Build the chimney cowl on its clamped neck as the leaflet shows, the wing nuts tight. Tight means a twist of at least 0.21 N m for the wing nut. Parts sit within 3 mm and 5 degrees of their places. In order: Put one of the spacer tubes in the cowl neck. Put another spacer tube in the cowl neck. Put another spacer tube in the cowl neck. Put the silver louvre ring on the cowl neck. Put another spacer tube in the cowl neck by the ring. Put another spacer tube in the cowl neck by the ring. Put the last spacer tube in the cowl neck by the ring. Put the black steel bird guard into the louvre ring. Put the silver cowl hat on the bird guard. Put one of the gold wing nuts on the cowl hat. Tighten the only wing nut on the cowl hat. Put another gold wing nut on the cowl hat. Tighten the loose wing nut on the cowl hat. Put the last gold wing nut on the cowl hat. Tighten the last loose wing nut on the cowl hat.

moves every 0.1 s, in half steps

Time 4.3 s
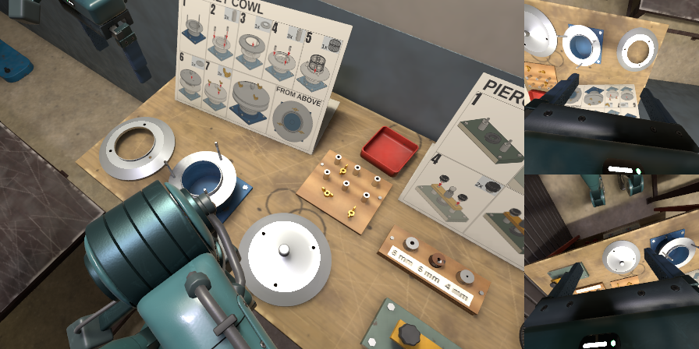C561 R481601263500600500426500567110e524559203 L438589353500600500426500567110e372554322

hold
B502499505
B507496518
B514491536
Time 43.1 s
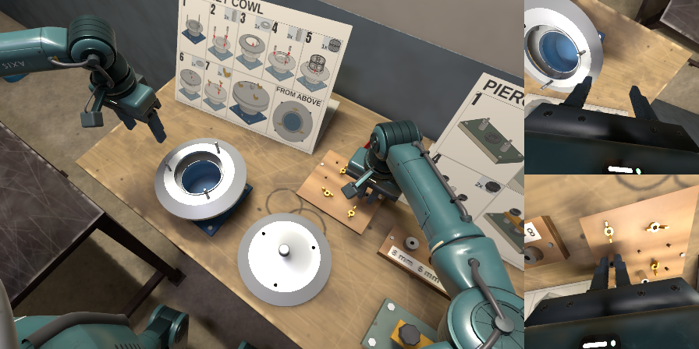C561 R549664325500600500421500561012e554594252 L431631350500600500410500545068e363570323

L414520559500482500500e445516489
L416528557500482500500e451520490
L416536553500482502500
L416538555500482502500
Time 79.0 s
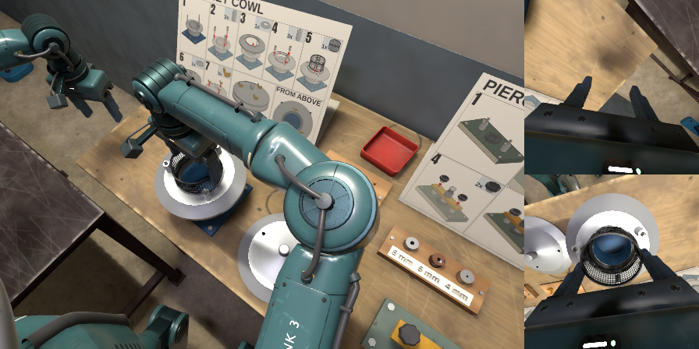C561 R460636331500600500420500560097e514575280 L399644371500600500402500522068e345579320

R500510500
R500510500
R500512500
R500510500
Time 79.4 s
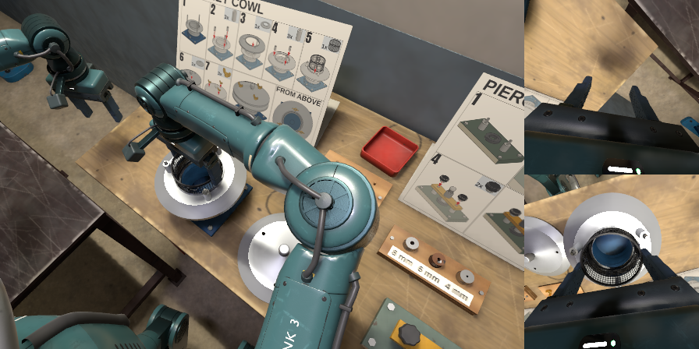C561 R460638331500600500420500560097e514576280 L399644371500600500402500522068e345579320

R500510500
R500512500
R500512500
R500510500
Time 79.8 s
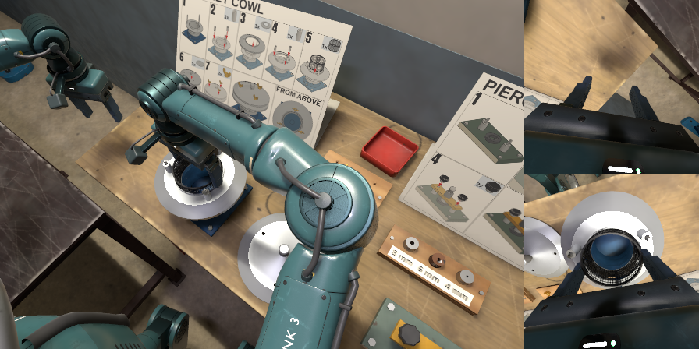C561 R460641331500600500420500560097e515577281 L399644371500600500402500522068e345579320

hold
hold
R500504500500502502512
hold
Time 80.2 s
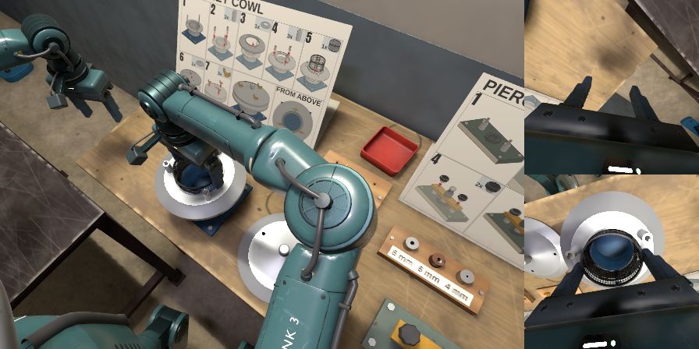C561 R460641331500600500420500560107e515578281 L399644371500600500402500522068e345579320

hold
hold
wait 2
R500488500
R502474498500500500494
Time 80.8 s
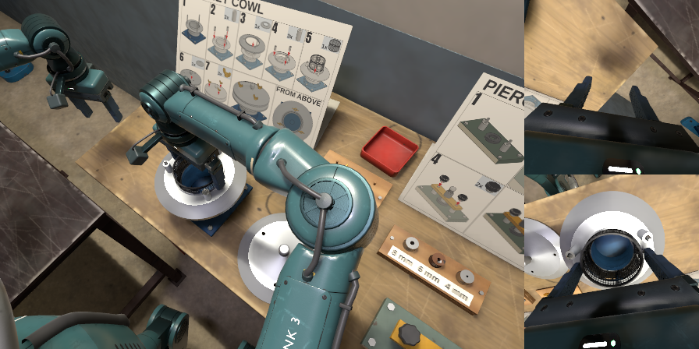C561 R460641331500600500420500561109e515578281 L399644371500600500402500522068e345579320

R509458491500504500500e506470487
R521450481500508500481
R543458462500516500500
R570478440498526498469
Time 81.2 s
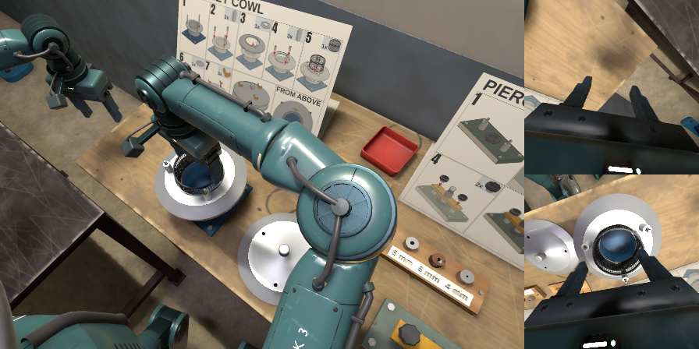C561 R464632327500600500424500565086e520572276 L399644371500600500402500522068e345579320

R582490430500532500500
R585498425500534500470e584482430
R583508426498536500500e578488428
R582520428498536500481e573498427
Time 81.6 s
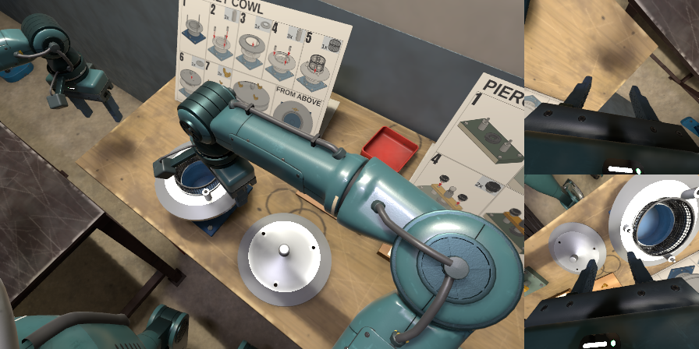C561 R482631313499600501442499582050e537568262 L399644371500600500402500522068e345579320

R576540433498536500500
R571558438498534500500
R564566443498534500500
R557566448498530500500
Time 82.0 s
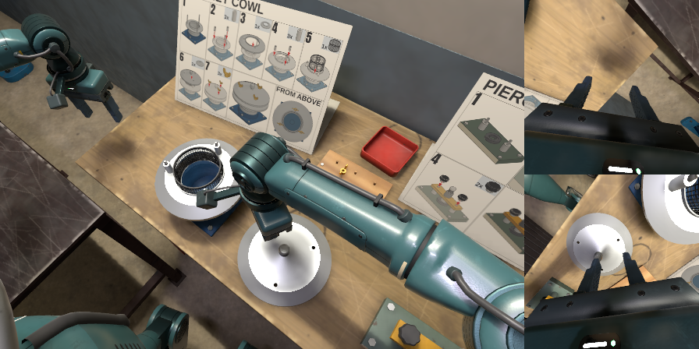C561 R497642300499600500464500593040e550573249 L399644371500600500402500522068e345579320

R543550460500524500500
R528534474500516498500
R514516488
R503506496498502500500
